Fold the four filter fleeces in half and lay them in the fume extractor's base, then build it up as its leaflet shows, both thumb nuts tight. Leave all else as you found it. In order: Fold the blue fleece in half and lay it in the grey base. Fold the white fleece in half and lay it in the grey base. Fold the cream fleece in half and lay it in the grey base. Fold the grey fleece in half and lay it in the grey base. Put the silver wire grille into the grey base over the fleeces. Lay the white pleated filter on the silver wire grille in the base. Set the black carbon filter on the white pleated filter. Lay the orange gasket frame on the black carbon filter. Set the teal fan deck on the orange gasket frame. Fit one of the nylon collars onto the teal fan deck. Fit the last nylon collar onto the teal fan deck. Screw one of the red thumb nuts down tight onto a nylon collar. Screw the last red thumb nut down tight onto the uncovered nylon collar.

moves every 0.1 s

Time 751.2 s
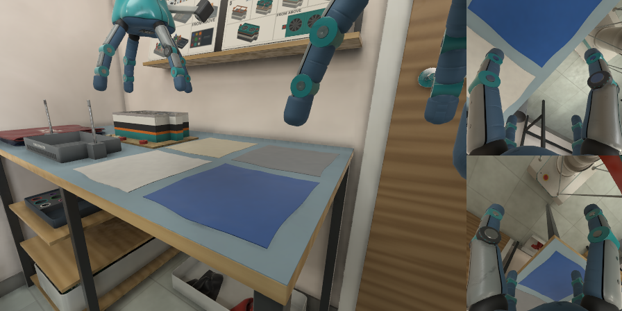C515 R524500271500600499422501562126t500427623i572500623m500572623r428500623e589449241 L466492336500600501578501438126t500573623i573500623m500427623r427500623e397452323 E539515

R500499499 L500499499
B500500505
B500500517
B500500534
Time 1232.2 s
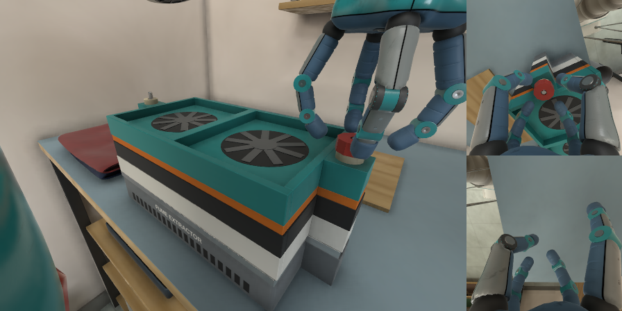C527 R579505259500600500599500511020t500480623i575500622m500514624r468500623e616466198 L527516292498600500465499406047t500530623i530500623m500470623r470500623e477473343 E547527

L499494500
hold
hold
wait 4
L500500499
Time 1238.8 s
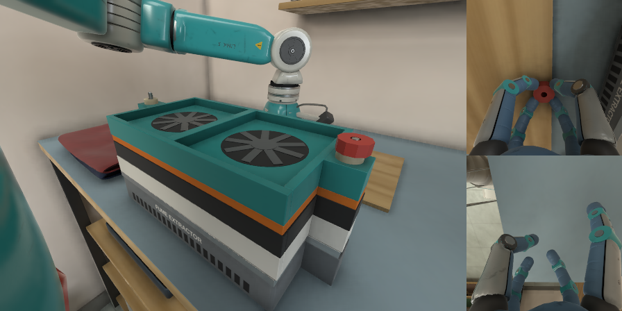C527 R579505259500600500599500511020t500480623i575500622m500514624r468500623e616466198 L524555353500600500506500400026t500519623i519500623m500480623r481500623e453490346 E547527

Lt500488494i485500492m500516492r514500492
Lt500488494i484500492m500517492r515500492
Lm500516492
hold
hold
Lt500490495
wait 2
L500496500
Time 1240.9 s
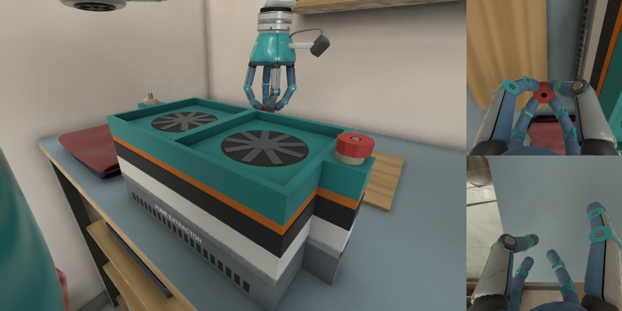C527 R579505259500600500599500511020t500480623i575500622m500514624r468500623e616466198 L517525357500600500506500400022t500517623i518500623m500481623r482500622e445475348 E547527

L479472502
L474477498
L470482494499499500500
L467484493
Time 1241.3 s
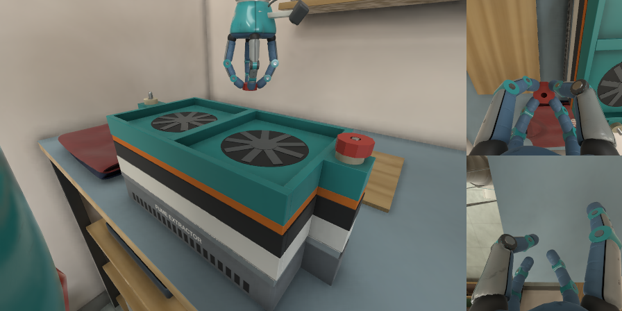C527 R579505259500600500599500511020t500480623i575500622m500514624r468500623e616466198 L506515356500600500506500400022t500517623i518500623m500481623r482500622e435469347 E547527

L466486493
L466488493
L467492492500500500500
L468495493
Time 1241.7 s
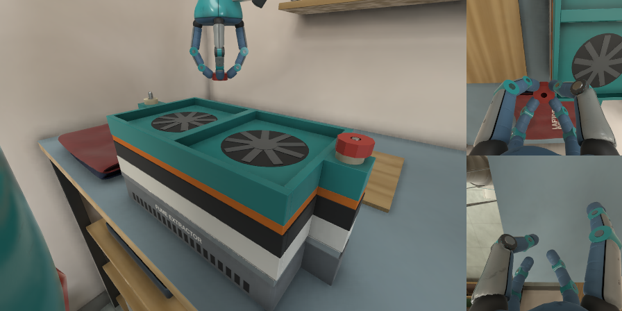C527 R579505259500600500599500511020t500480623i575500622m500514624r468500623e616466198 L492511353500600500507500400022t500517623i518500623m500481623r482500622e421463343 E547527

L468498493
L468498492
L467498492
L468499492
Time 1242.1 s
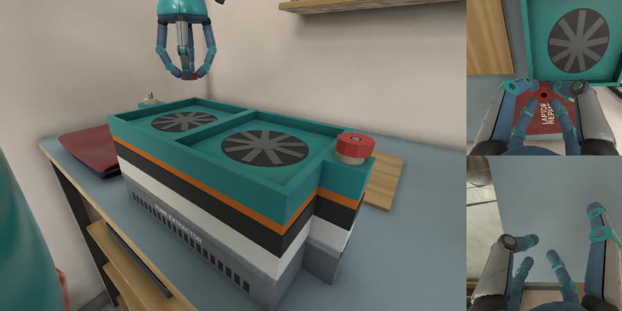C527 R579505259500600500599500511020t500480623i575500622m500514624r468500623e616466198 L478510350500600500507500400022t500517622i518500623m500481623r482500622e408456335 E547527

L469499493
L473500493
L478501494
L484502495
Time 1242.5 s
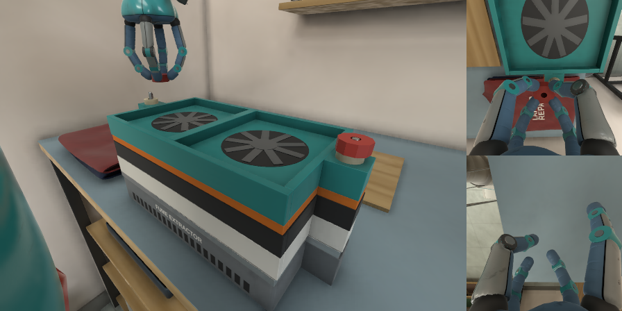C527 R579505259500600500599500511020t500480623i575500622m500514624r468500623e616466198 L467511347500600500507500400022t500517622i518500623m500481623r482500622e399448326 E547527

L488503495
L492503496
L495502497
L497500499
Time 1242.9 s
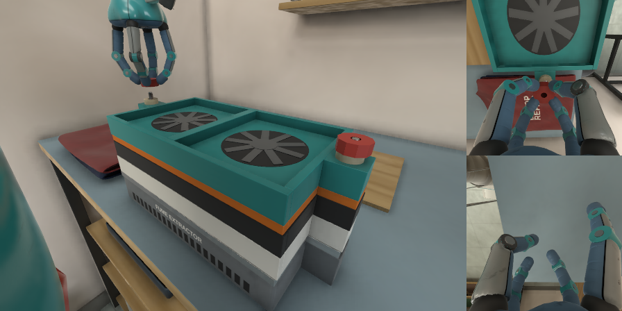C527 R579505259500600500599500511020t500480623i575500622m500514624r468500623e616466198 L463513346500600500507500400022t500517622i518500623m500481623r482500622e396446322 E547527

hold
L499499500
hold
hold
L500501499
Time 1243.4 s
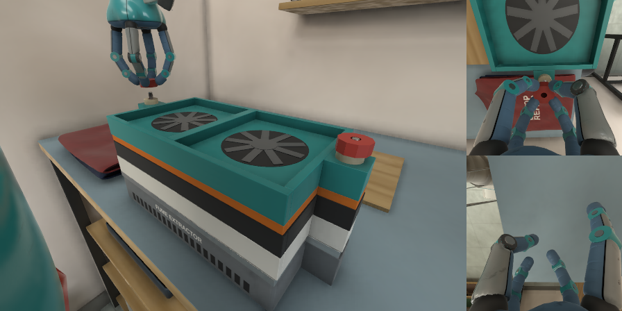C527 R579505259500600500599500511020t500480623i575500622m500514624r468500623e616466198 L463513346500600500507500400022t500517622i518500623m500481623r482500622e396445322 E547527

L500503499
L499503499
L499502500
L500501500
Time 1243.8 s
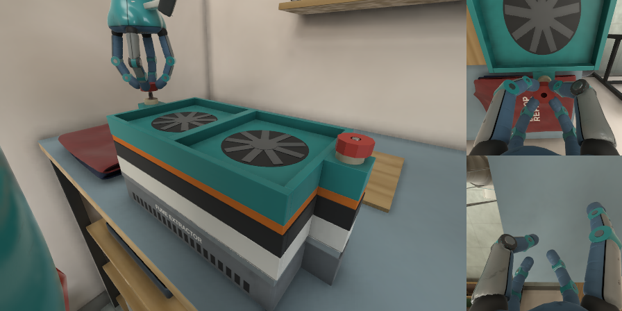C527 R579505259500600500599500511020t500480623i575500622m500514624r468500623e616466198 L463514346500600500507500400022t500517623i518500623m500481623r482500622e396446322 E547527

L500501499
L500501499
L499501500
L499501500
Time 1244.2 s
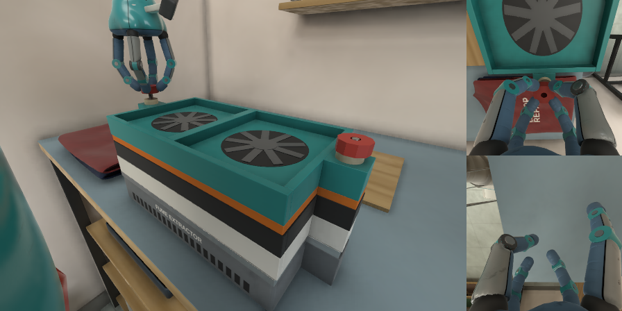C527 R579505259500600500599500511020t500480623i575500622m500514624r468500623e616466198 L463515346500600500507500400022t500517623i518500623m500481623r482500622e397446323 E547527

hold
L499501500
L499501500
L499501500
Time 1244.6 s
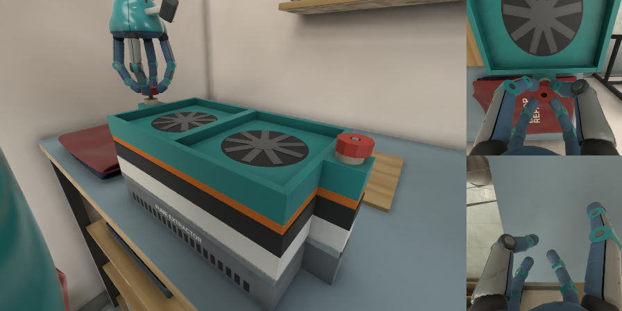C527 R579505259500600500599500511020t500480623i575500622m500514624r468500623e616466198 L463516346500600500507500400022t500517623i518500623m500481622r482500622e397446323 E547527

L499501500
L499501500
L499501500
L499499500i484500492m501515493r513500494
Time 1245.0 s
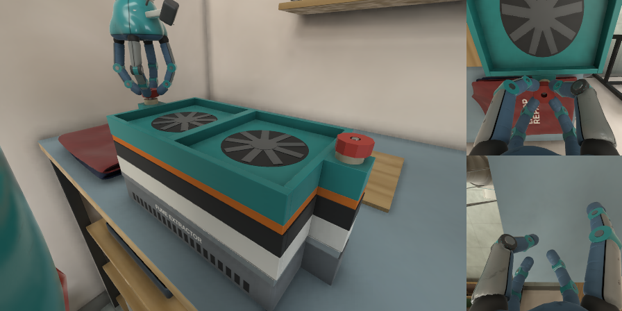C527 R579505259500600500599500511020t500480623i575500622m500514624r468500623e616466198 L463517346500600500507500400022t500518623i518500623m500482622r482500622e397446323 E547527

hold
L499498500
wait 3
L499498500500501499500
L499499500500508499500
L499500500501518500500
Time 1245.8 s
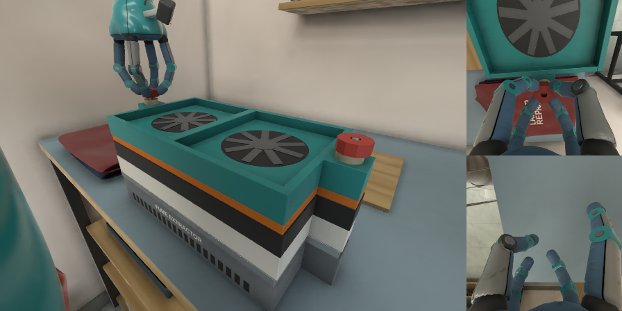C527 R579505259500600500599500511020t500480623i575500622m500514624r468500623e616466198 L463517346500600500498500400022t500518623i518500623m500482622r482500622e396446323 E547527

L499501500501528500500m501515493
L499501500500536500500m501515493
L499501500500539500500m501515493
L499501500500540500500i484501492m501515493r513501494
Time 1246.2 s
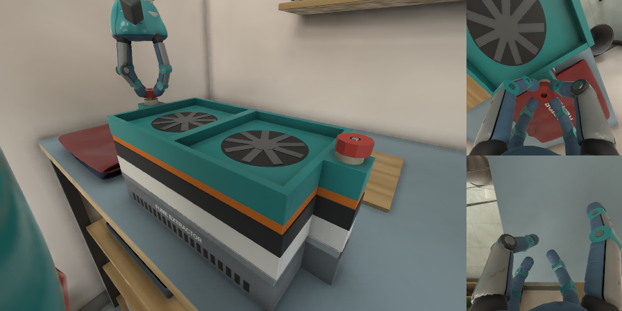C527 R579505259500600500599500511020t500480623i575500622m500514624r468500623e616466198 L463517346500600500449500414022t500518623i518500623m500482622r482500622e396446323 E547527

L499501500500540500500i484501492m501515493r513501494
L499501500500538500500i484501492m501515493r513501494
L500500500500531500500i484501492m501515493r513501494
L500500500500522500500i484501492m501515493r513501494
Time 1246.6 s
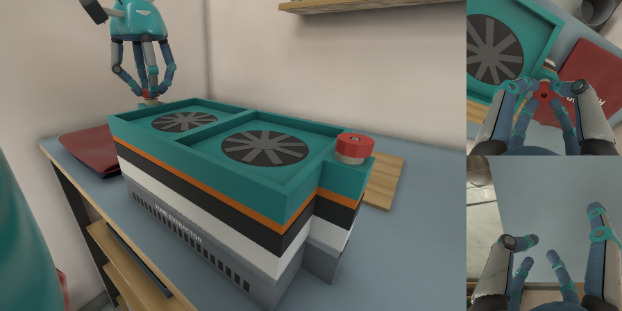C527 R579505259500600500599500511020t500480623i575500622m500514624r468500623e616466198 L463517346500600500414500449022t500518622i518500623m500482622r482500622e397446323 E547527

L500500500500512500500i484501492m501515493r513501494
Li484501491m501515493r513501494
Li484501492m501515493r513501494
Li484501492m502515493r513501494
Lt500493497i488501495m501511496r510501496
Lt500498499i496500499m500503499r503500499
Lt500501500i501500500m500499500r499500500
Lt500502500i502500500m500498500r498500500
Lt500503500i503500500m500497500r497500500
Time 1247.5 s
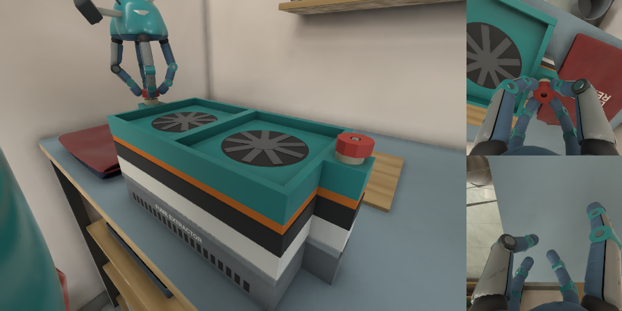C527 R579505259500600500599500511020t500480623i575500622m500514624r468500623e616466198 L463517346500600500411500454026t500519623i520500623m500480623r480500622e397446323 E547527

Lt500505500i504500500m500496500r495500500
Lt500506500i506500500m500495500r494500500
hold
Li503500500
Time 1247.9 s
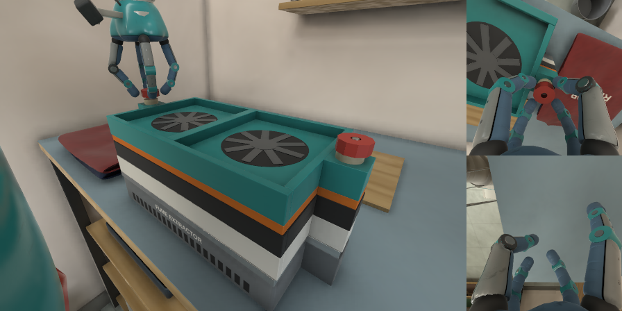C527 R579505259500600500599500511020t500480623i575500622m500514624r468500623e616466198 L463517346500600500411500454036t500525623i525500623m500476623r475500622e397446323 E547527

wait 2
Lr500500501
L499499500500499500500
L499500500500493500500
L499501500500483500500
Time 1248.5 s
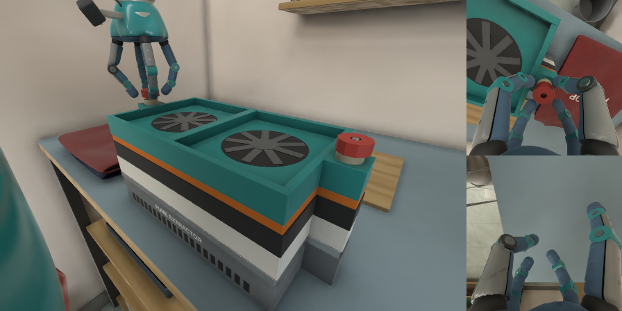C527 R579505259500600500599500511020t500480623i575500622m500514624r468500623e616466198 L463518346500600500415500448038t500526623i526500623m500474623r474500623e397446323 E547527

L500501499500468500500
L500500499500455500500
L500499499500450500500
L499499500500448500500
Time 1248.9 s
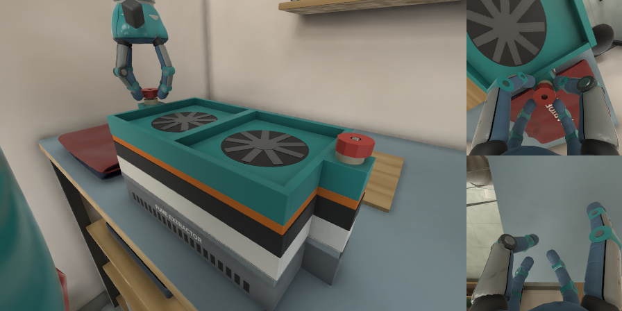C527 R579505259500600500599500511020t500480623i575500622m500514624r468500623e616466198 L463518346500600500464500407038t500526623i526500623m500474623r474500623e397446323 E547527

L499499500499448500500
L499498500499448500500
L500498499500448500500
L500499499500448501500
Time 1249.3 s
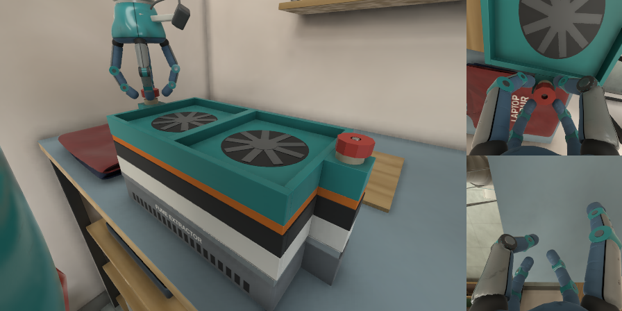C527 R579505259500600500599500511020t500480623i575500622m500514624r468500623e616466198 L463518346500600500540500408038t500526623i526500623m500474623r474500623e397446323 E547527

L500499499500449501500
L500499500500449500500
L499499500500448500500
L499499499500448500500
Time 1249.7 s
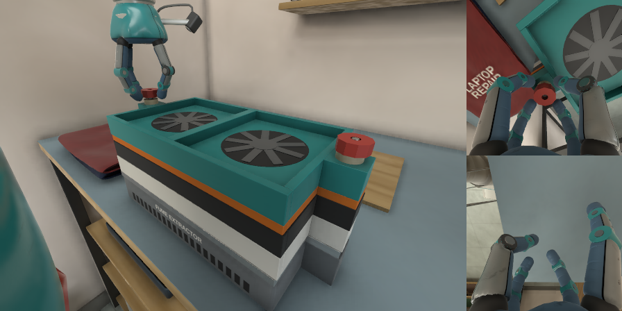C527 R579505259500600500599500511020t500480623i575500622m500514624r468500623e616466198 L463518346500600500592500461038t500526623i526500623m500474623r474500623e397446323 E547527

L499499499500448500500
L500499500500448500500
L500498500499448501500
L500498499499448501500
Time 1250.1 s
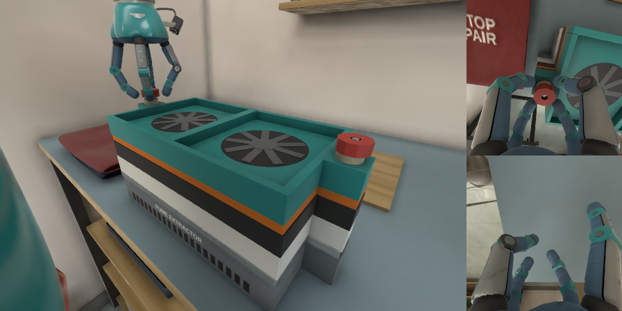C527 R579505259500600500599500511020t500480623i575500622m500514624r468500623e616466198 L463518346500600499593500536038t500526623i526500623m500474623r474500623e397446323 E547527

L499499499500448500500
L499499499500448500500
L499499500500449501500
L500499500500448501500
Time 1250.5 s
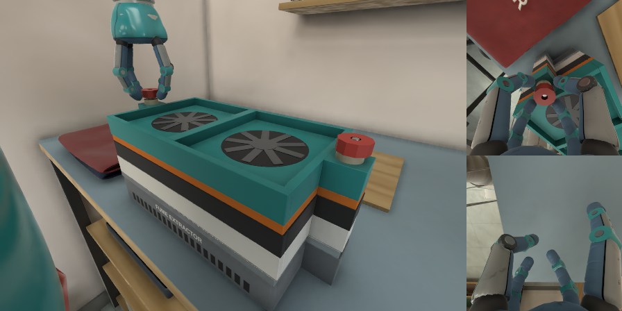C527 R579505259500600500599500511020t500480623i575500622m500514624r468500623e616466198 L463518346500600500550500586038t500526623i526500623m500474623r474500623e397445323 E547527

L500499500500448500500
L500499499500448500500
L499498499500448501500
L499499500500448501500e498503501
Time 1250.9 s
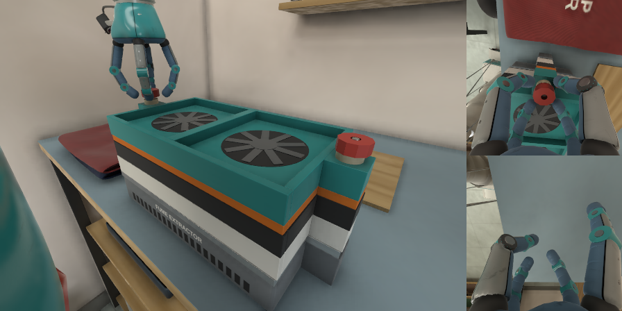C527 R579505259500600500599500511020t500480623i575500622m500514624r468500623e616466198 L463518346500600500466500594038t500526623i526500623m500474623r474500623e397445323 E547527

L499499500500448500500
L500498499500449500500
L500499499499448500500
L500499499499450500500
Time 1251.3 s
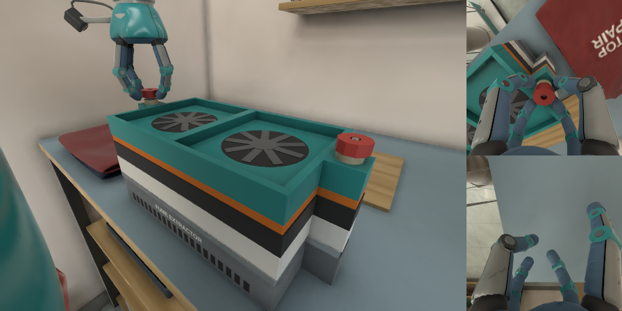C527 R579505259500600500599500511020t500480623i575500622m500514624r468500623e616466198 L463518346500600500415500553038t500526623i526500623m500474623r474500623e397446323 E547527

L500499500500460500500
L499499500500472500500
L499499499500485500500
hold
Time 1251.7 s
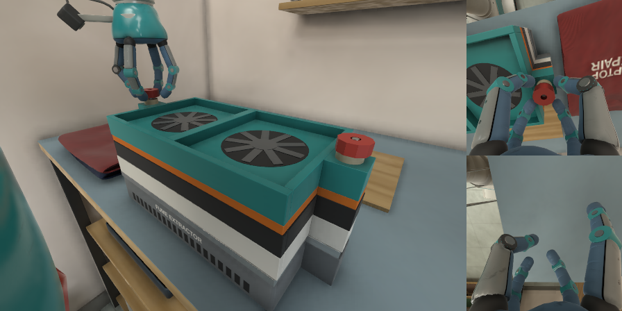C527 R579505259500600500599500511020t500480623i575500622m500514624r468500623e616466198 L463518346500600500401500511038t500526623i526500623m500474623r474500623e397445323 E547527

hold
Lr501500499
Lt500496500i496500500m500504500r506500499
Lr505500500
Lt500496500i496500500
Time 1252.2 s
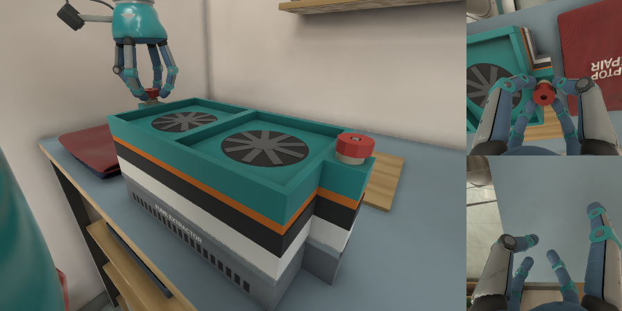C527 R579505259500600500599500511020t500480623i575500622m500514624r468500623e616466198 L463518346500600500401500511033t500523623i524500623m500477623r477500623e397445322 E547527

Lt500496500i495500500m500504500r504500500
Lt500496500m500504500r505500500
Lt500496500i495500500m500504500r505500500
Lt500496500i495500500m500505500r501500500
Lt500499500i497500499m500503499r504500499
Lt500495497i491500495m500509495r510500495
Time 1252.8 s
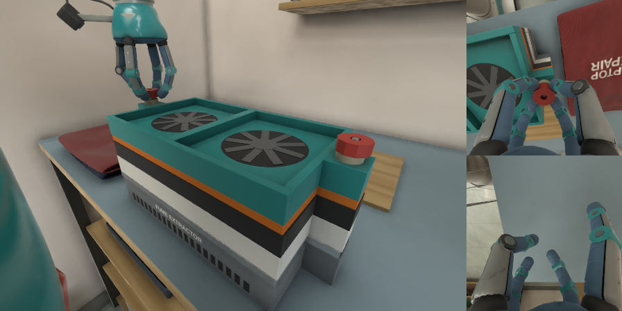C527 R579505259500600500599500511020t500480623i575500622m500514624r468500623e616466198 L463518346500600500401500511025t500519623i519500624m500480624r481500624e397445323 E547527

Lt500491495i486500492m500514492r516500492
Lt500493497i489500495m500511495r513500494
Lr511500495
Lt500494497
hold
Li489500495
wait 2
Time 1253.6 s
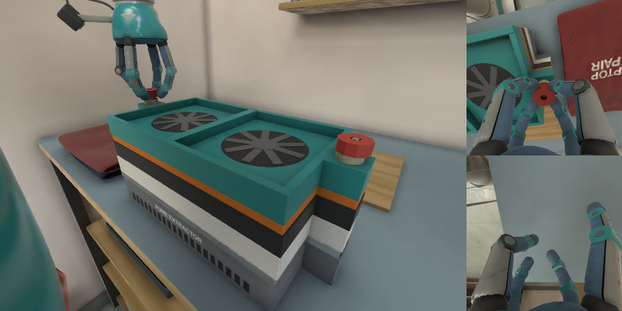C527 R579505259500600500599500511020t500480623i575500622m500514624r468500623e616466198 L463518346500600500401500511023t500518622i519500623m500481622r482500623e397445323 E547527

L500499500500506500500
L500499500500515500500
L499500500500527500500
L499501500500539500500
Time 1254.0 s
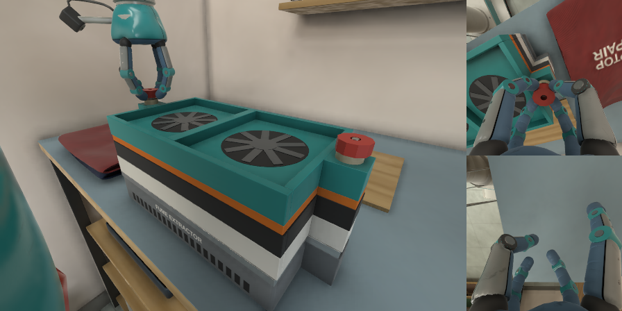C527 R579505259500600500599500511020t500480623i575500622m500514624r468500623e616466198 L463518346500600500406500533023t500518622i519500623m500481622r482500623e397446323 E547527

L499501499500545500500
L499501499500547499500t500493497i488500494m500512495r513500494
L499501500500547499500t500492496i486500494m500514494r515500493
L499501500500547500500t500490496i485500493m500515493r516500492
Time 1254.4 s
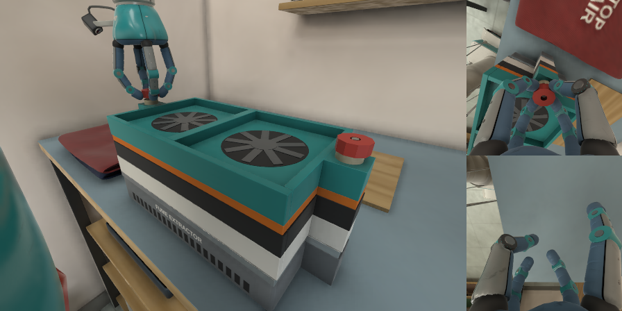C527 R579505259500600500599500511020t500480623i575500622m500514624r468500623e616466198 L463519346500600500455500589023t500518622i518500622m500481622r482500623e397445323 E547527

L499500499501548500500
L499501499501548500500t500491496
L499501500500547500500
L499500500500547500500
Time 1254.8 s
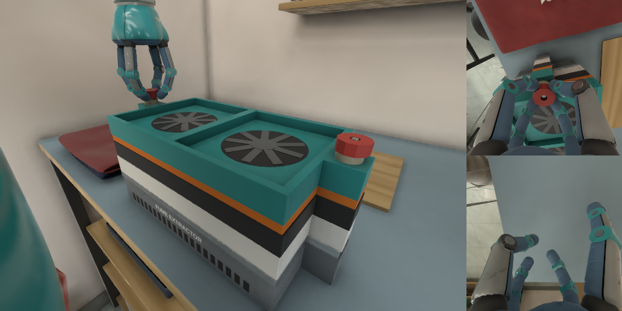C527 R579505259500600500599500511020t500480623i575500622m500514624r468500623e616466198 L463519346500600500515500599023t500518622i518500622m500482622r482500623e397446323 E547527

L499500500500547499500
L499501500500547499500
L499501500500547500500
L499500500500547500500
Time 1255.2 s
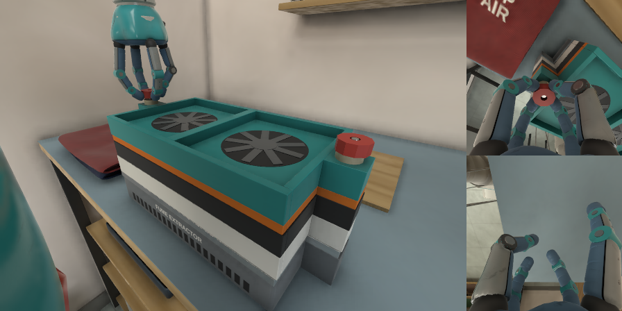C527 R579505259500600500599500511020t500480623i575500622m500514624r468500623e616466198 L463519346500600500575500566023t500518622i518500622m500482622r482500623e397446323 E547527

L499500500500547500500
L499501500501547499500
L499501500501547499500
L499501500500547500500
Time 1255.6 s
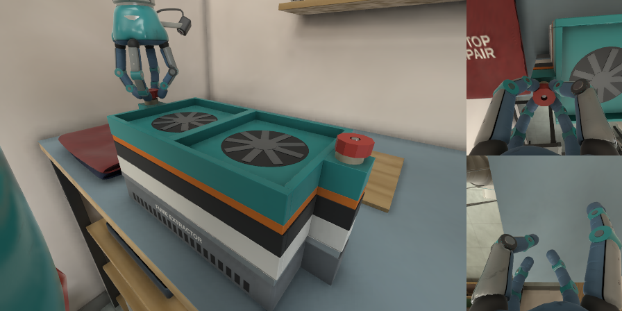C527 R578506259500600500599500510020t500480623i575500622m500514624r468500623e615467198 L464519347500600500600500502023t500518622i518500622m500482622r482500623e398446325 E547527

L499500500500548500500
L499500500500547500500
L499501500500547499500
L499501500500547499500
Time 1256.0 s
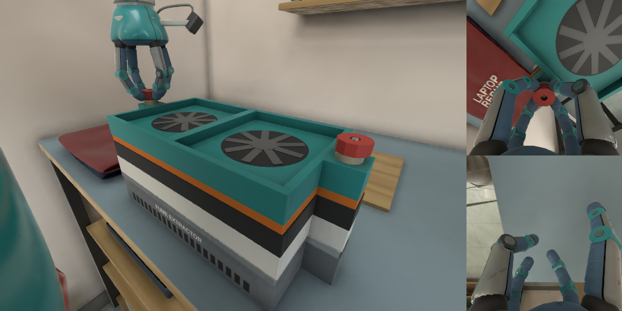C527 R579505259500600500599500511020t500480623i575500622m500514624r468500623e616466198 L463519346501600500572500431023t500518622i518500622m500482622r482500623e397446323 E547527

L499501500500547500500
L499500500500547500500
L499500500500548500500
L499501500500547499500
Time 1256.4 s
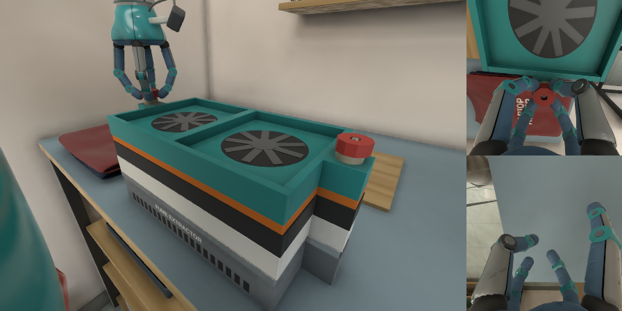C527 R579505259500600500599500511020t500480623i575500622m500514624r468500623e616466198 L463519346500600500519500402023t500518622i518500622m500482622r482500623e397446323 E547527

L500501500500547499500
L500500500500547500500
L500500500501547500500
L500501500500547499500
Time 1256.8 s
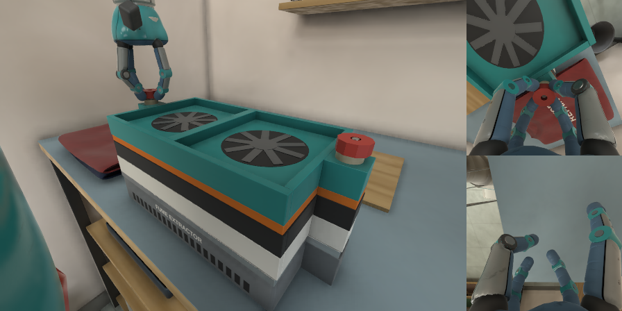C527 R579505259500600500599500511020t500480623i575500622m500514624r468500623e616466198 L463519346500600500444500417023t500518622i518500622m500482622r482500623e397446323 E547527

L499501500500542499500
L500500500500532500500
L500500500500519500500
L500500500500508500500
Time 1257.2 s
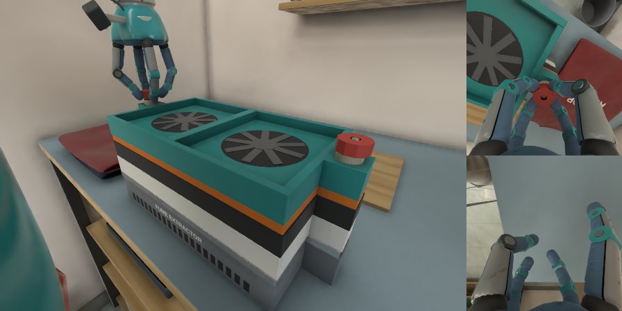C527 R579505259500600500599500511020t500480623i575500622m500514624r468500623e616466198 L463519346500600500417500444023t500518622i518500622m500482622r482500622e397446323 E547527

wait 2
Lt500493497i489500496m500510496r511500495
Lt500498499i497500499m500503499r503500499
Lt500501500i501500500m500499500r499500500
Lt500502500i502500500m500498500r498500500
Lt500503500i503500500m500497500r497500500
Lt500504500i504500500m500495500r495500500
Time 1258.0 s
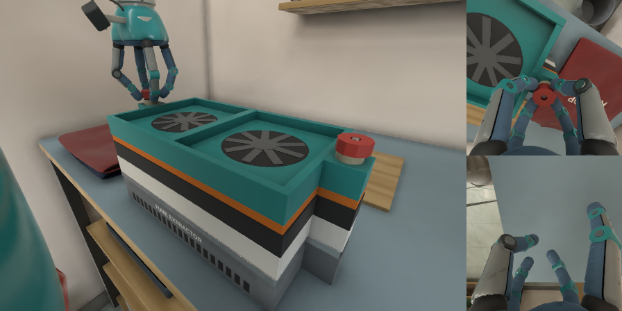C527 R579505259500600500599500511020t500480623i575500622m500514624r468500623e616466198 L463519346500600500416500446028t500521623i521500623m500479622r480500623e397446323 E547527

Lt500506500i505500500m500495500r494500500
L499499499t500504500
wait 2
Lm500499500
hold
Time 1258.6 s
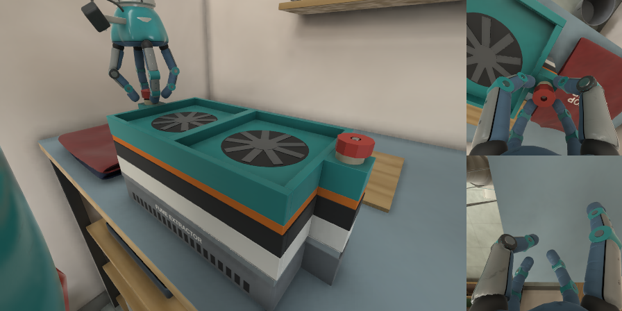C527 R579505259500600500599500511020t500480623i575500622m500514624r468500623e616466198 L463519346500600500416500446037t500526623i526500623m500475622r474500623e397446323 E547527

L500498500500499500500
L500498500500493500500
L500498499500484500500
L499498499500468500500
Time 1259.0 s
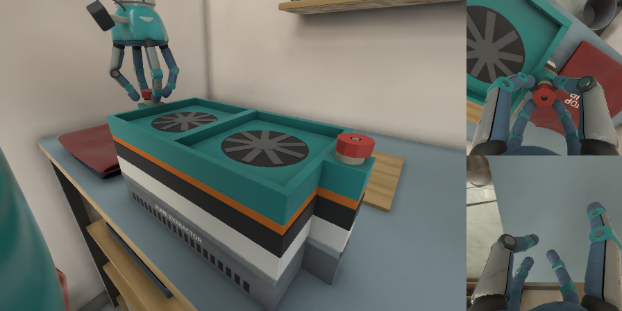C527 R579505259500600500599500511020t500480623i575500622m500514624r468500623e616466198 L463519346500600500423500436038t500526623i526500623m500474623r474500623e397446323 E547527

L499498500500456500500
L499499500500451500500
L500499499500449500500
L500499499499449501500
